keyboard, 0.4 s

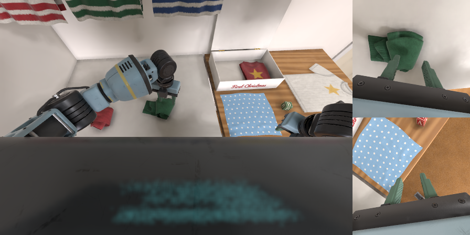R 392 451 182, 22 93 29, 79 0 -61, 40. L -42 528 375, 1 100 0, 96 -1 -28, 52. Base. Head 0 62. Camera 729, 0 88 47, 100 0 0

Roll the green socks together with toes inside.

L> d8 f19 s1 i4 e1 j11
